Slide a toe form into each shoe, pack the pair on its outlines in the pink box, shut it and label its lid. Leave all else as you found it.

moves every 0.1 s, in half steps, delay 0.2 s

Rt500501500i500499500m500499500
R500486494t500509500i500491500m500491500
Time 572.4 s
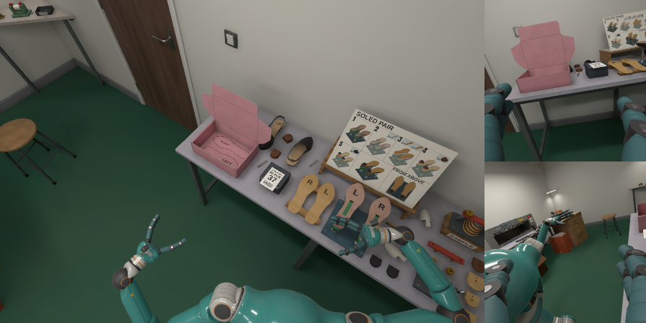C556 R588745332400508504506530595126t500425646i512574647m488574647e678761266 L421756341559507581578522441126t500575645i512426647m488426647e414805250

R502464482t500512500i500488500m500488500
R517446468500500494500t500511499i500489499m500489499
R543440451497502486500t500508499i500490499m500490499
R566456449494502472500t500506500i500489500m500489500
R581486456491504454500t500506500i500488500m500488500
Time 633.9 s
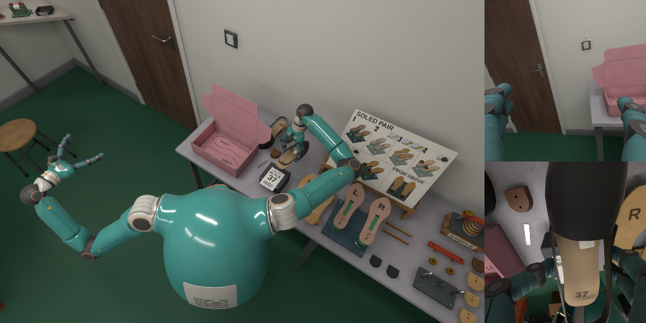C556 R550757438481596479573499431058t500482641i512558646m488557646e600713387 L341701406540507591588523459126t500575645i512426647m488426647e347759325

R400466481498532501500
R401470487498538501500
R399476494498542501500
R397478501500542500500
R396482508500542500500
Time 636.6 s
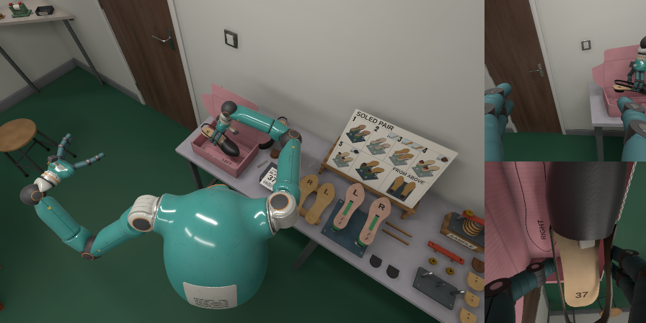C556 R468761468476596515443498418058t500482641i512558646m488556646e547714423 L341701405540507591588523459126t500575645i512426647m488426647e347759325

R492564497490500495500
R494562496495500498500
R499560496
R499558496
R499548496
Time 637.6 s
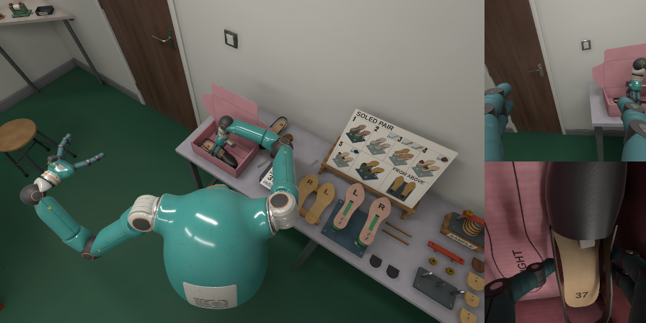C556 R466789465480598506442493419058t500482641i512558646m488556646e540728422 L341701406540508591588522459126t500575645i512426647m488426647e347759325

R499508498
hold
hold
Rt500492501i500502500m500504500
Rt500490502i500504500
Rt500489502m500505500
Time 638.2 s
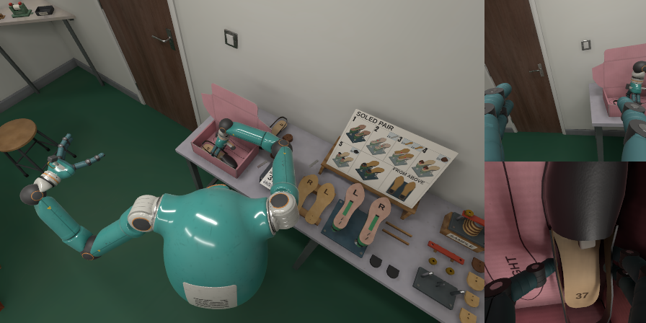C556 R465792465479598506442492419058t500482641i512558646m488556646e540730422 L341701406540508591588523459126t500575645i512426647m488426647e347759325

Rt500489502i500502500m500503500
Rt500491501i500499500m500501500
Rm500499500
Rt500498500
Rt500499500
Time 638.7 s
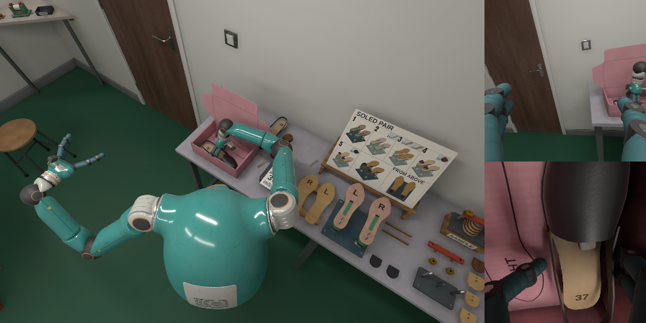C556 R465793465480598506442492419077t500467643i512561647m488561647e540730422 L341701406540507591588522459126t500575645i512426647m488426647e347759325

hold
hold
R501482502t500501500
R501462502
R500442500
R499432498
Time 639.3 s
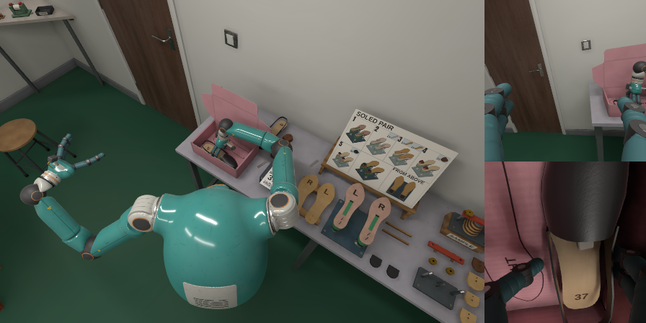C556 R465791465480598506442492419078t500465643i512560646m488560646e540730422 L341701406540508591588522459126t500575645i512426647m488426647e347759325

R500424500t500498501
R500426496t500497501i500501500
R501432474501492497500t500496501
R504440449504484494500t500497501
R516442425507474491500m500501500
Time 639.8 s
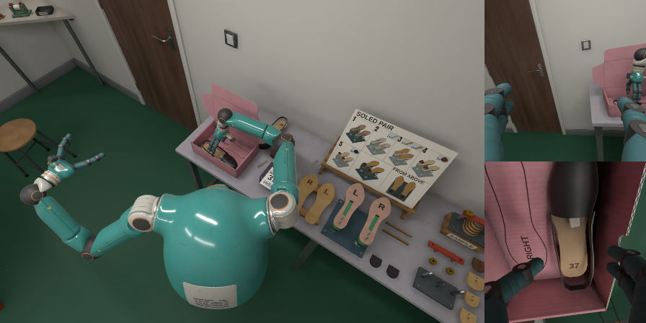C556 R465773465480598506441493419079t500464644i512560646m488560646e541720424 L341701406540507591588523459126t500575645i512426647m488426647e347759325

R530442411510466487500
R548436415509462486500
R563428431509462486500
R577426451507462484500
R587426469505462485500
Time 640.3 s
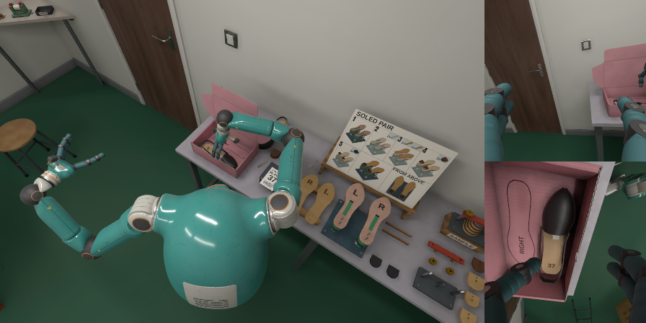C556 R472756446486599509463504407083t500461645i512561646m488561646e551710423 L341701405541507591588522459126t500575645i512426647m488426647e347759325

R592428484505464485500
R597430497505464485500e567448461
R602436510505466485500e567436451
R602442520503466486500e562450450
R603454533503466486500e553466454
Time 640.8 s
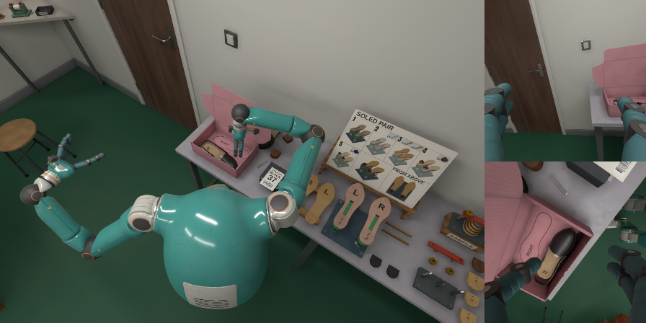C556 R495737439496599513498513401083t500461645i512561646m488561646e568697415 L341701406541507591588522459126t500575645i512426647m488426647e347759325

R605468543502466484500e545474457
R603478555502466484500e537480462
R599492562502464484500
R590514572502466484500
R582530578502466484500
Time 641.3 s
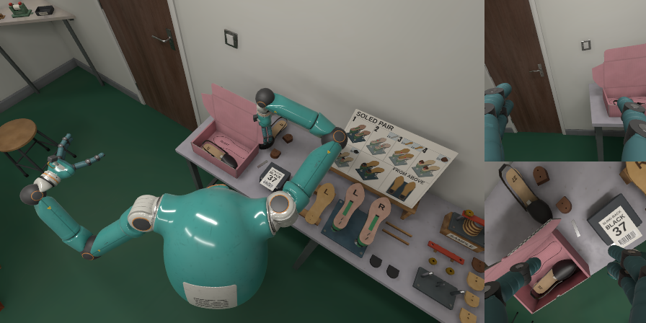C556 R523725449504599516530514406083t500461645i512561646m488561646e583687403 L341700405540507591588523459126t500575645i512426647m488426647e347759325

R570548582502468484500
R560562582502470484500
R546576581501472487500
R533584579501476487500
R523592575500478489500
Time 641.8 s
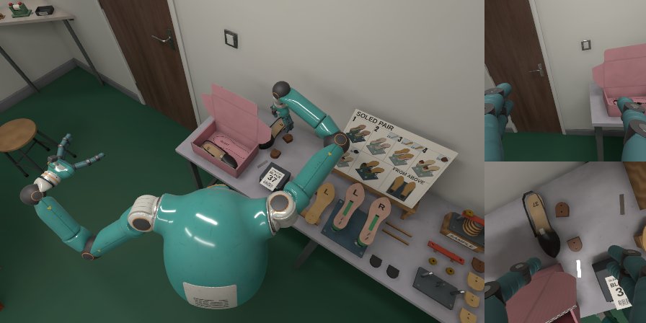C556 R545735470513597519558509419083t500461645i512561646m488561646e585693403 L341701405540507591588522459126t500575645i512426647m488426647e347759325

R514594570501480491500
R508582559502484493500
R504562543502490493500
R500534523
R498514507502498499500
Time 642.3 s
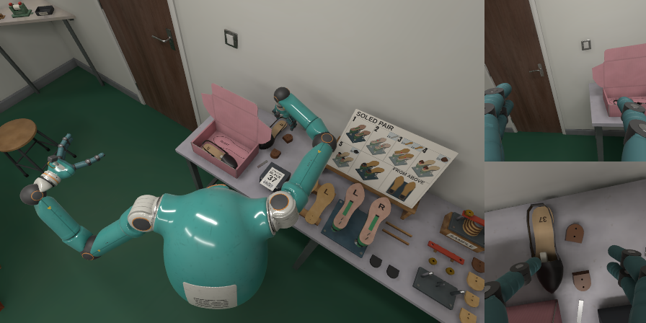C556 R552758489518596521573502432083t500461645i512561646m488561646e577704411 L341701406540508591588522459126t500575645i512426647m488426647e347759325

hold
R497500499
Rt500487501i500493501m500494501
Rt500487500i500491501m500491501
Rt500488499i500491501m500491501
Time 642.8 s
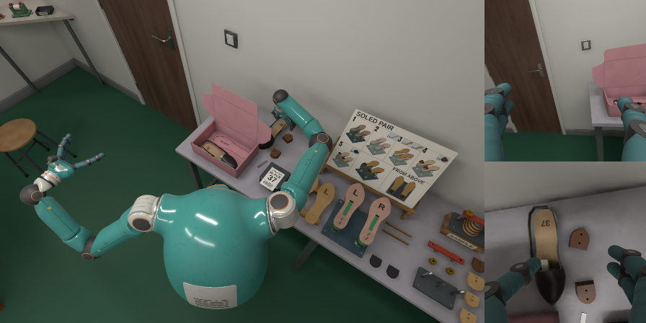C556 R552762491519596522575501434083t500461645i512561646m488561646e575707412 L341701405540507591588523459126t500575645i512426647m488426647e347759325

Rt500492500i500491501m500491501
Ri500491500m500491500
Rt500496500i500491500m500491500
Rt500498500i500491500m500491500
Rt500499500i500491500m500491500
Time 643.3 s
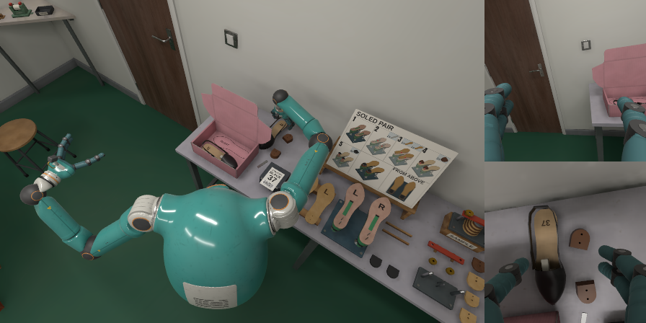C556 R552762491519596523575501434086t500445645i512548648m488549648e575707412 L341701406540507591588523459126t500575645i512426647m488426647e347759325

Ri500491499m500491499
Ri500491499m500491499
Rt500499500i500492499m500492499
hold
hold
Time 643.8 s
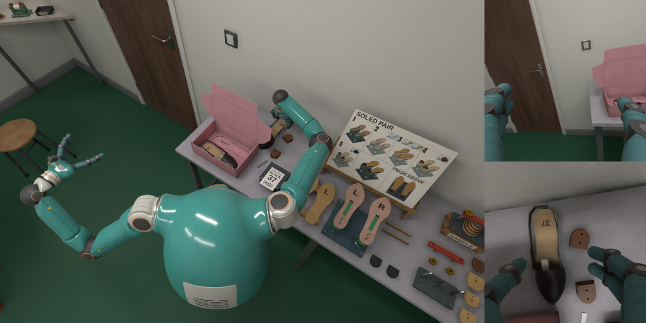C556 R552762491519596523575501434075t500443645i512535647m488535647e575707412 L341701406540507591588522459126t500575645i512426647m488426647e347759325

R496518506
R490538513m500499500
R486560518
R483570522
R483576522
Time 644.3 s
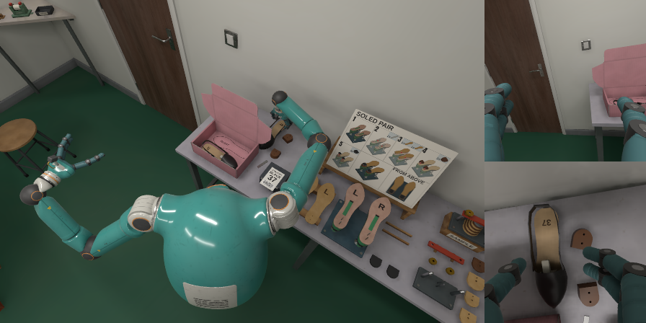C556 R551766493519596523575501434071t500442645i512530646m488530646e574709413 L341701405540507591588523459126t500575645i512426647m488426647e347759325

R488572518500502500500
R493564509
R497556503
R498546501
R502536499t500500501
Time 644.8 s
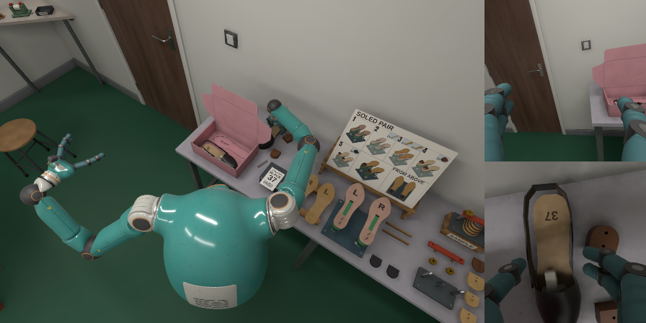C556 R547785497519596522574501433071t500442645i512530646m488530646e566718417 L341701406540508591588522459126t500575645i512426647m488426647e347759325

R502520499t500500501
hold
Rt500500501
hold
hold
